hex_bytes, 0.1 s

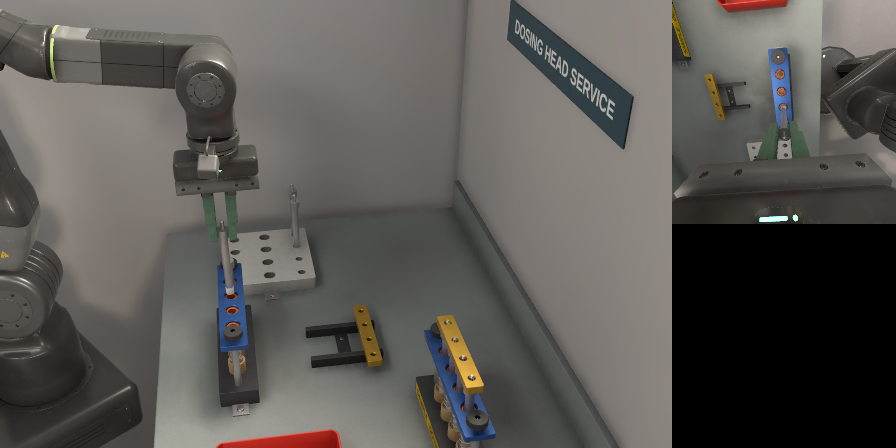R -172 588 970, 0 100 0, -99 0 -15, 15. Camera 809, -1 51 86, 100 2 0

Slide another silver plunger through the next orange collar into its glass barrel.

8017F6831800800800FEE
